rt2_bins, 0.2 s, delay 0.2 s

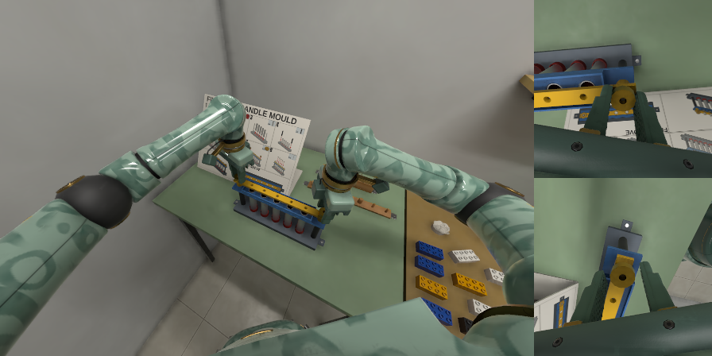R 355 -217 969, 0 -1 -100, -98 20 0, 40. L 532 -8 967, 0 1 -100, 85 53 0, 26. Base. Camera 141 -17 1380, 66 -14 -74, -21 -98 0

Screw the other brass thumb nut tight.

0 128 128 128 128 127 96 204 128 128 128 128 128 127 206 128 128 128
